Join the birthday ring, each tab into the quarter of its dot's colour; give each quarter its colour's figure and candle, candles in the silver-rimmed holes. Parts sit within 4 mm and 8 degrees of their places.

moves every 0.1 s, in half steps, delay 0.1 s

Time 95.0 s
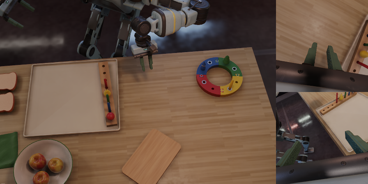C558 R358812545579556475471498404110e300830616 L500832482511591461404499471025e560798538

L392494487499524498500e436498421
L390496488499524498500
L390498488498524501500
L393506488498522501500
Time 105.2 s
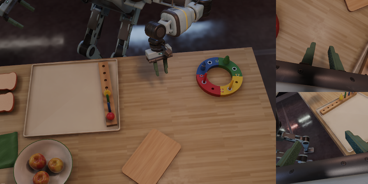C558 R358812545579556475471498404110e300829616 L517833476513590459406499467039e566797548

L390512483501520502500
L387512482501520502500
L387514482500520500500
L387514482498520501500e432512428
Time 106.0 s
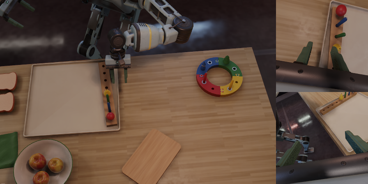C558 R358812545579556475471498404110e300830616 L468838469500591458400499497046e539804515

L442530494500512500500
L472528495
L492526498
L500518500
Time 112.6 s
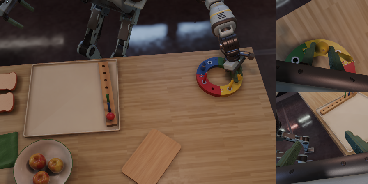C558 R358812545579555475471498404110e300829616 L614855486533590472438498421032e572796573

L500510500
L500512500
L500512500
L500510500
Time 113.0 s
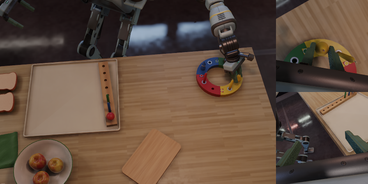C558 R358812545579555475471498404110e300829616 L614857486533590472438498421032e572796573

L500510500
L500512500
L500512500
L500510500
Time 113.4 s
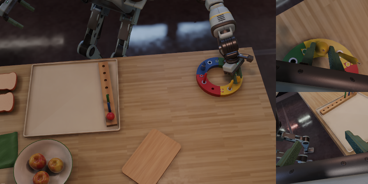C558 R358812545579555475471498404110e300829616 L614860485533590472438498421032e572796572

L501510502
L501510502
L501510502
hold
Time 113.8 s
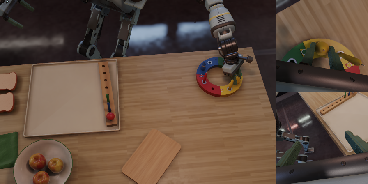C558 R358812545579555475471498404110e300829616 L614861485533590472438498421032e572796572

hold
L501504502
L501500502
hold
L500500500500500500514
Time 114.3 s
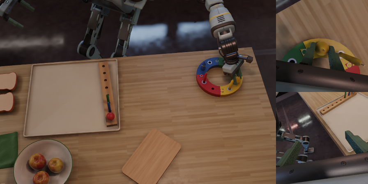C558 R358812545579556475471498404110e300830616 L614861486533590472438498421032e572796572

hold
hold
hold
L500496500
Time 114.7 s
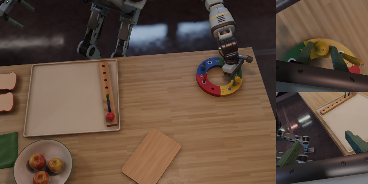C558 R358812545579555475471498404110e300829616 L614861486533590472438498421046e572796572

L500484500
L500468500e501504506
L495440498
L486416496501502502500
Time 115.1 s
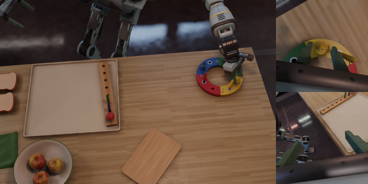C558 R358812545579556475471498404110e300829616 L614856486533590472438498421046e572796573

L469406494502506499500
L449408490500510500500
L423428485500514500500e499494507
L405450482500516500500e500500496
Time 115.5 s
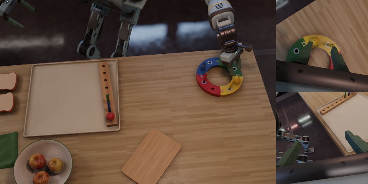C558 R358812545579555475471498404110e300829616 L605837484531590470434498425046e572793575

L393474477500518500500e499500494
L388492475501520502500e498500485
L386500476501520502500e498502480
L389500477500520500500e497504474
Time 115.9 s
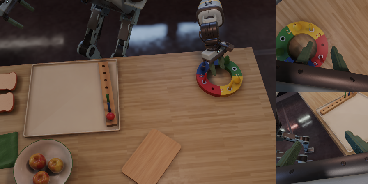C558 R358811545579556475471498404110e300830616 L582832479527590467424499435046e572793574

L387502478500520500500
L387500478501520502500
L389500477501520502500
L387502478500522500479
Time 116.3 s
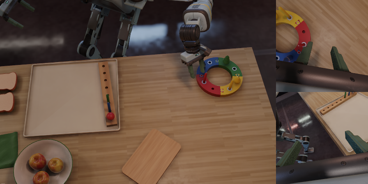C558 R358812545579556475471498404110e300830616 L558831474522590463416499447046e571794567

L387502478500520500500
L387500478501520502500
L389500477501520502500
L387500478500520500500
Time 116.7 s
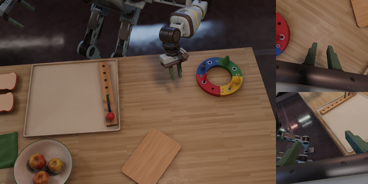C558 R358812545579556475471498404110e300830616 L533832470516591461408499460025e568795555

L387500478500520500500
L387500478500520500500
L387500478500520500500
L387500478500520500500e449510425
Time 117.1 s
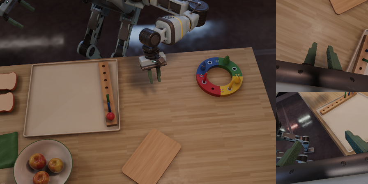C558 R358812545579556475471498404110e300830616 L509832465510591459403499474025e561799539

L389500477500520500500e442508429
L387498478498520501500
L385502479501520502500
L388502480500520500500
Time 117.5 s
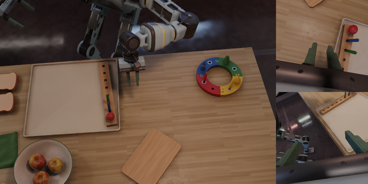C558 R358812545579556475471498404110e300830616 L484832460504591458401499489025e548802523

L391504480500520500500
L395508480500518500500
L420514483498514501500
L444520490498510501500e464504481
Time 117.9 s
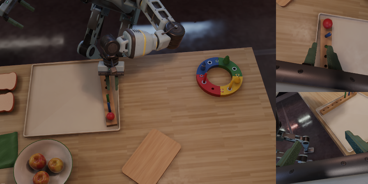C558 R358812545579556475471498404110e300830616 L461833456498591458400499503025e531805510

L475524496
L493524499500502500500
L500518500
hold
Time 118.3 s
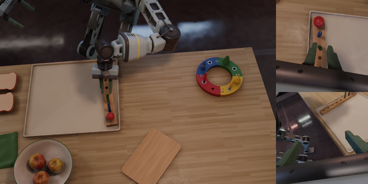C558 R358812545579556475471498404110e300830616 L456838455497591458400499506025e526806508

hold
hold
L501508502
L501518502
L500536500
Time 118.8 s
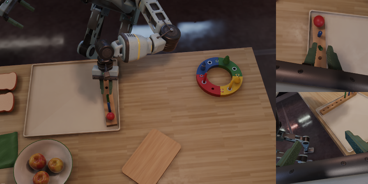C558 R358812545579555475471498404110e300830616 L456839455497591458400499506025e526807508

L500548500
L500556500
L500554500
L500540500
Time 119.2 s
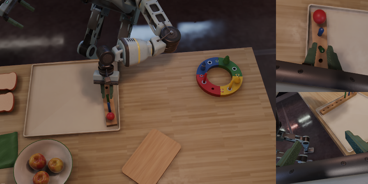C558 R358812545579555475471498404110e300830616 L456850455497591458400500506025e527810509

L500524500
L500512500
hold
hold
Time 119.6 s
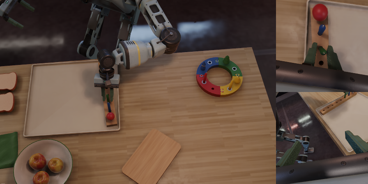C558 R358812545579555475471498404110e300830616 L456855455497591458400499506025e527813509

L500498500500500500482
hold
hold
hold
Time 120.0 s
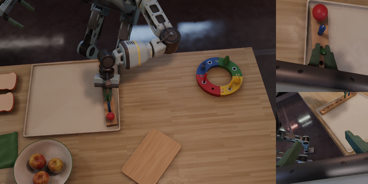C558 R358812545579555475471498404110e300830616 L456854455497591458400499506011e527813509

hold
L500500500500500500495
L500498500
L500488500
L500474500
L501462502
L506456503
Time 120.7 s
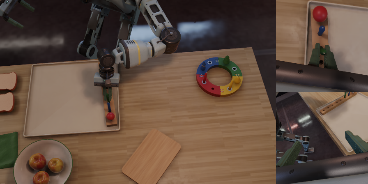C558 R358812545579555475471498404110e300830616 L456852455497591458400499506011e527812509

L527462508500494500500
L553470514500488500500e541478521
L579478523500482500500
L596484529500480500500
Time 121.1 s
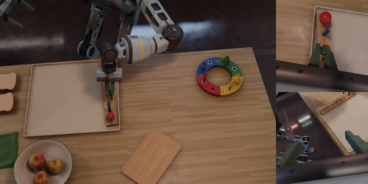C558 R358812544579555475471498404110e300830616 L462844457498590457400499502011e532808511

L604488531500478500500
L605490533500478500500
L605494533502478499500
L605496533502478499500
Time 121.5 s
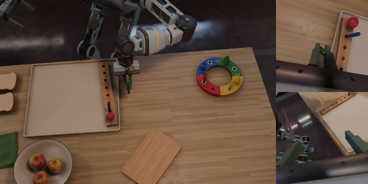C558 R358812545579555475471498404110e300830616 L484841463505590457401499486011e547805523

L604496531500478500500
L603496532500478500500
L604496534500478500500
L605498533500476500500
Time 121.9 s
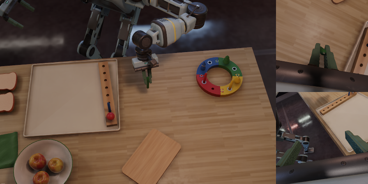C558 R358812545579555475471498404110e300830616 L506840470512590459405499470011e561800539

L605500533500476500500e537480583
L605500533502478499500
L605500533502478499500
L605500533500478500500
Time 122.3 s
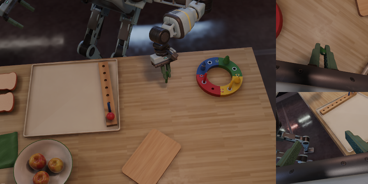C558 R358812545579555475471498404110e300830616 L529840478518590461411499454011e569795557

L604500534500478500500
L604500534500478500500e509490566
L605500533500478500500
L605502533500478500500
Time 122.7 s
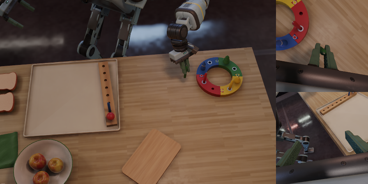C558 R358812545579555475471498404110e300830616 L552840485524591465420499440011e572791573

L604504534500476500500
L604502534499476498500e499496544
L604504534501478497500e499500535
L604504534500478500500e499500530
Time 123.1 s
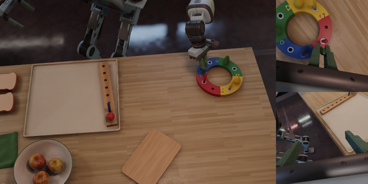C558 R358812545579555475471498404110e300830616 L575840492530590470431498427011e572789584

L604506534500478500500e498500526
L604508536500478500500e498500522
L601514533499478498500e499502514
L595516532501478497500e500504504
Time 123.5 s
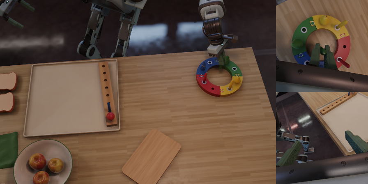C558 R358812545579555475471498404110e300830616 L597842500534591475444498417011e572789590

L575522525502484499500
L553526517500488500500
L528526510
L509524504
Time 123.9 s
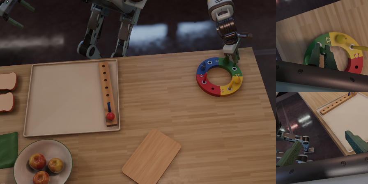C558 R358812545579555475471498404110e300830616 L614846506537591480455498411011e572790590

L500516500
hold
hold
hold
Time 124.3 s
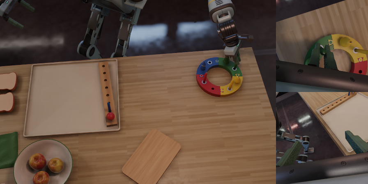C558 R358812545579555475471498404110e300830616 L615850506538590480456498410011e572791590

L500502500
L500506500
L500508500
L498510501
L498512501
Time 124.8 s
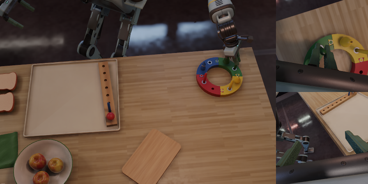C558 R358812545579555475471498404110e300830616 L615851506538590480456498410011e572791589

L500512500
L500510500
L500512500
L500514500
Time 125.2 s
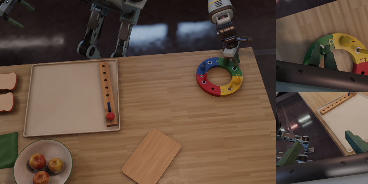C558 R358812545579555475471498404110e300830616 L615853506538590480456498410011e572791589

L500514500e501508497
L500512500e501508497
L500514500e501506497
L500512500e501502497
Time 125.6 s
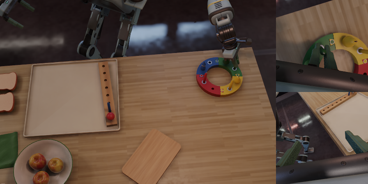C558 R358812545579555475471498404110e300830616 L615855506538590480456498410011e572792589

Le501504497
hold
hold
hold
L502506499
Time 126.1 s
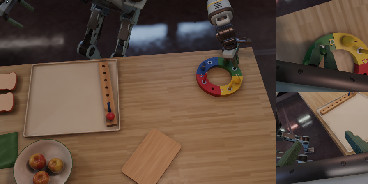C558 R358812545579555475471498404110e300830616 L615855506538590480456498410011e573793589

L502502499
L500500500
L500500500500500500514
hold
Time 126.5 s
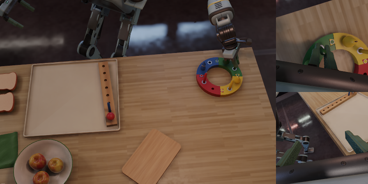C558 R358812545579555475471498404110e300830616 L615855506538590480456498410012e573792589

hold
hold
L500498500
L500486500
L500470500
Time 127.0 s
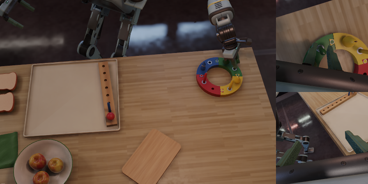C558 R358812545579555475471498404110e300830616 L615855506538590480456498410025e573792589

L496442497
L488420495500502500500e498486505
L471408489500506500500e497484504
L453410481500512500500e497482499
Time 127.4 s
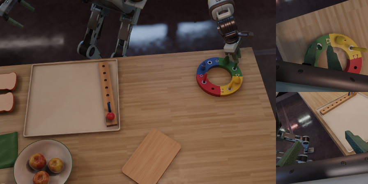C558 R358811545579555475471498404110e300830616 L613841505537590479455498411025e572790590

L431430470500516500500e498484492
L413452463500518500500e499488487
L402476459500522500500e501496481
L397492459500522500500e502502474
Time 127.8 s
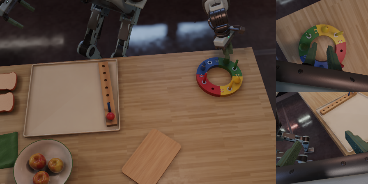C558 R358811545579556475471498404110e300830616 L597827499535590475444498417025e572786589

L397502459501522502500e502504467
L396504457501522502500e502504462
L396504457500522500500e501506456
L396504457500524500500e499510448
